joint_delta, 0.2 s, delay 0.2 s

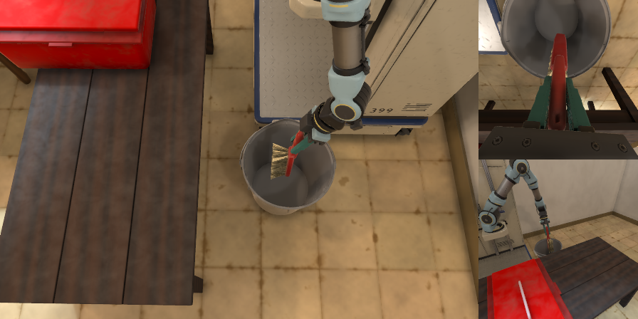R joints 20 36 26 128 113 -38 -24, 573 -199 410, 3 -34 -94, 100 -5 5, 22. Torso joints 231. Camera 948 -336 1325, -34 -1 -94, -1 100 -1

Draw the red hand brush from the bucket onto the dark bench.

R583397525535559588523479
